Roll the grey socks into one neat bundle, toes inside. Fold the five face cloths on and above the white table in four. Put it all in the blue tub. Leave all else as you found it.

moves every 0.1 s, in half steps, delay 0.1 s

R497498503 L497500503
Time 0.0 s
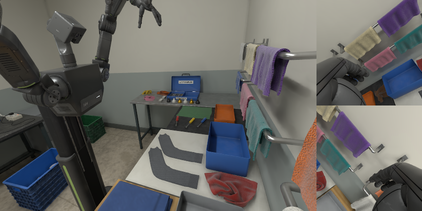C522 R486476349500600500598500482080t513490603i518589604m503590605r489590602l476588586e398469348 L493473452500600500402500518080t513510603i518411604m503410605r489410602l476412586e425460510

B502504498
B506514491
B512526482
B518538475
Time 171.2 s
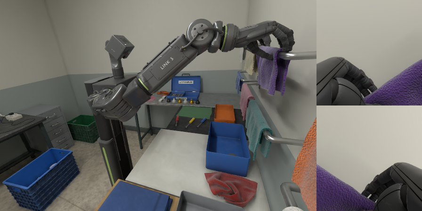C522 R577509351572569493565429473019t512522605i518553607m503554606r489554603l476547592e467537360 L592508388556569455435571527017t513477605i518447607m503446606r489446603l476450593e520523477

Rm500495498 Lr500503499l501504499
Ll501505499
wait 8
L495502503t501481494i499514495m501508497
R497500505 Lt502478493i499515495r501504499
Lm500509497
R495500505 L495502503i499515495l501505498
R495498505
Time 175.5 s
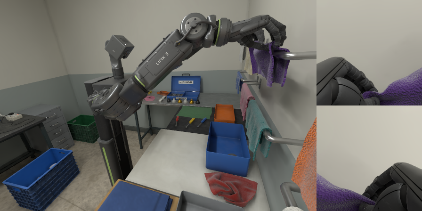C522 R573505352572569493566430473003t512533603i517548605m504549604r489550601l477545592e466536359 L588505389556569455435571527002t513466603i517452606m504452605r490450601l477456592e520521480

L497498505
hold
Rt502514495
hold
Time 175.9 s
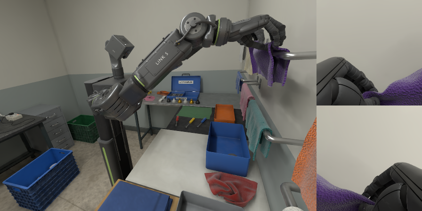C522 R573505352572569493566430473003t513533603i518548605m504548605r489550601l477544592e466536359 L588505389556569454435571527002t513466603i517452606m504452605r490450601l477456592e520521480

hold
Rm500496498l500499500
hold
hold
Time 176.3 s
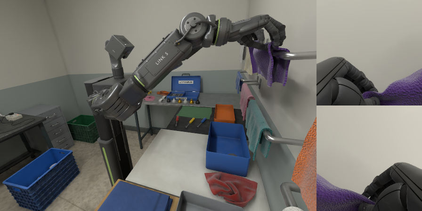C522 R573505352572569493566430473003t513533603i518548606m503548605r489550601l477543592e466536359 L588505389556569454435571527002t513466603i517452606m504452605r490450601l477456592e520521480

hold
R495490505 L493492506
R491482506 L490482509501500502500
R484468510501500502500e500476508 L484468510501500504500
R478460512501500504500 L479460514
R473454514502500506500 L473456516503500503500
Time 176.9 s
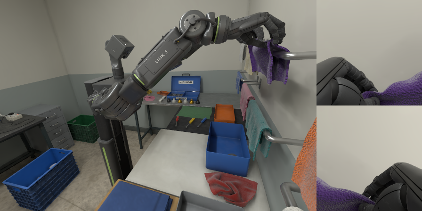C522 R572503352572570493566430473003t513533603i518548606m503548605r489550601l477543592e465534360 L587502389556570455434570527002t513467603i517452606m504452605r490450601l477456592e519520479

R471456514 L472456518503500503500
R469460515502500506500 L469462517503500505500
R467464515 L467466517502500506500
R465468518501500504500 L465470518e490476511
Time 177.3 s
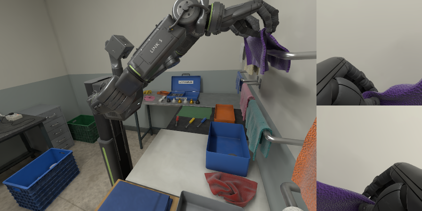C522 R568496354570572494568432472003t513533603i518548605m503548605r489550601l477543592e464530361 L583496391554572456433568528002t513467603i517452606m504452605r490450601l477456592e516516479

R463472518501500504500 L464472520501500504500
R460476519 L460476521501500504500
R456476522503500503500 L457478524501500504500
R454478523503500503500 L452480523501500504500m500505498e500478529
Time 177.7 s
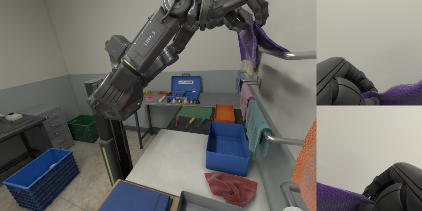C522 R562492356568573494569434472003t513533603i518548605m503548605r489550601l477543592e462527360 L577491393552573456431566528002t513467603i517452606m504452605r490450601l477456592e515513482

R454482523501500504500 L452484523
R458488520501500504500 L458488522501500504500
R465492518 L465492518
R478494512 L476496513
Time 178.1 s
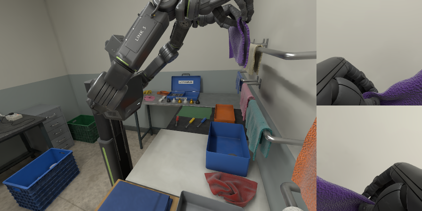C522 R555489359567574495570435471003t513533603i518548605m503548605r489550601l477543592e459526359 L570489396551574457430565529002t513467603i517452606m503452605r490450601l477456592e516509487

hold
R495498505
hold
hold
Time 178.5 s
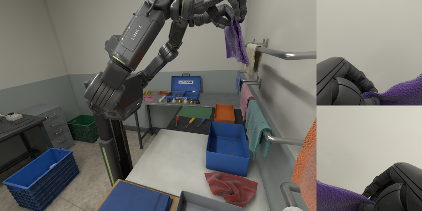C522 R553488360566575495571436471003t513533603i518548605m503548605r489550601l477543592e457526358 L568488397550575457429564529002t513467603i517452606m503452605r490450601l477456592e516508489

hold
hold
hold
L499498504
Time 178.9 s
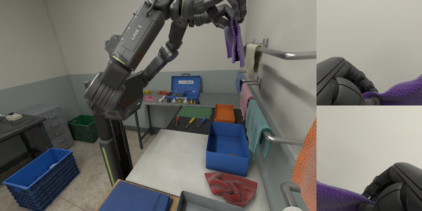C522 R553488360566575495571436471003t513533603i518548605m503548605r489550601l477543592e457526358 L568488397550575457429564529002t513467603i517452606m503452605r490450601l477456592e516508489

hold
R496504507 L496504507
R489514513501500502500 L489514513501500502500
R480530520 L483530521
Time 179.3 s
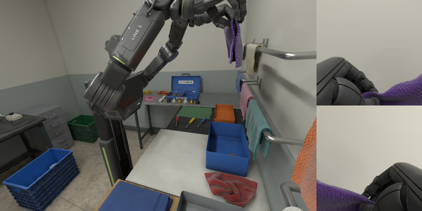C522 R553489360566575495571436471003t513533603i518548605m503548605r489550601l477543592e457526358 L568488397550575457429564529002t513467603i517452606m503452605r490450601l477456592e516508489

R474544528501500504500e475522478 L475546530503500503500
R468560536502500506500e466528472 L469562537503500505500
R464574543502500508500 L462574543504500507500
R462582545505500509500 L461582546503500510500e528510565
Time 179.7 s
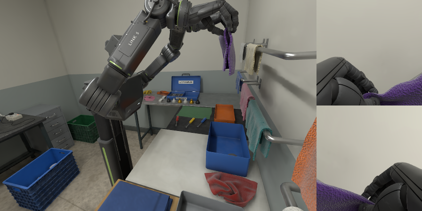C522 R549495364565576496572437470003t513533603i518548605m503548605r489550601l477543592e453530354 L564495401549576458428563530002t513467603i517452606m503452605r490450601l477456592e520509495

R462586545505500509500 L462588545503500510500e518502566
R466590544505498509500 L466590544505500509500e509496564
R468592544503498510500 L471592545505500509500e505494559
R472592543503498510500 L473592545505500509500e508502554
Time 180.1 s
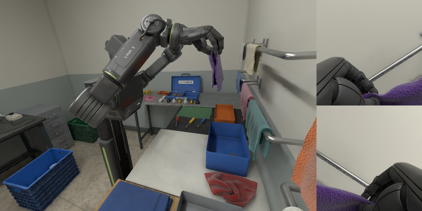C522 R544509370562579497574440469003t513533603i518548605m503548605r489550601l477543592e447536350 L559509407546578459426560530002t513467603i517452606m503452605r490450601l477456592e523510506

R476592542503500510500 L477594544505500509500e511508547
R478594543505500509500i499489496 L478596543505500509500e506506544
R480594543504500507500 L480596541505500509500e507508540
R482596540504500507500 L480594541505500509500e510514537
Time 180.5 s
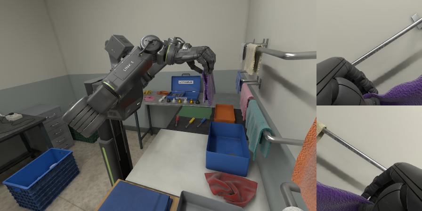C522 R540524377558581498577444468003t513533603i517548605m503548605r489550601l477543592e443541347 L555524414543581460423556531002t513467603i517452606m503452605r490450601l477456592e525511515

R482596540502500508500 L482596542505500509500e515524533
R484596540502500508500i500489496 L484596542e518530530
R486596541503498510500 L486598541504500507500e522536527
R486598541503498510500t502515494 L486598539502500508500e521538525
